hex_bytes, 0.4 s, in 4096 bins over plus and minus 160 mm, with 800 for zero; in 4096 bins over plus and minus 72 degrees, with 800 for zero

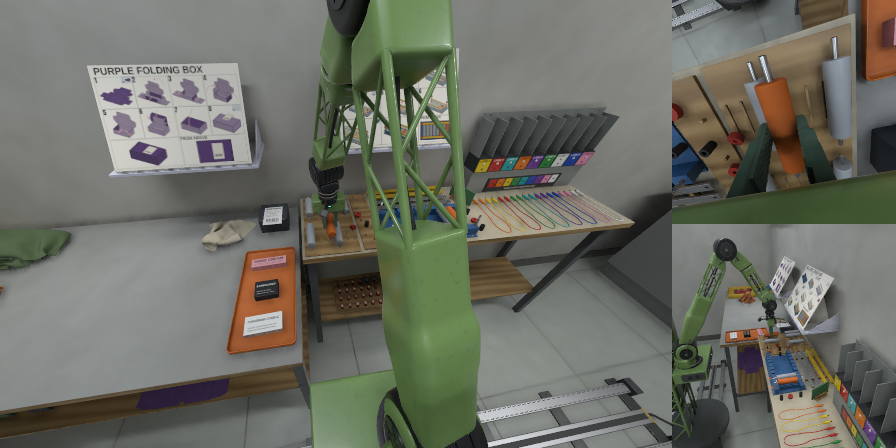R -21 573 633, 4 100 1, -99 4 -13, 31. Base. Camera 627, 0 66 75, 100 0 0

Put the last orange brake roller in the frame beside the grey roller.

7D93376C48CB8057FECA2800800800
